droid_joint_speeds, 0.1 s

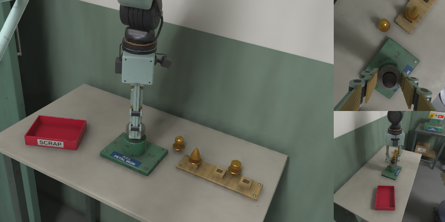R joints -12 45 96 0 38 -107, 835 165 114, 0 0 -100, -88 -48 0, 54. Torso joints 162. Camera 74 -277 713, 77 35 -53, 46 -88 8

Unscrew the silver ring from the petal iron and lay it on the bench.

[0.00, 0.01, -0.03, 0.00, 0.02, -1.53, 0.74, 0.000]
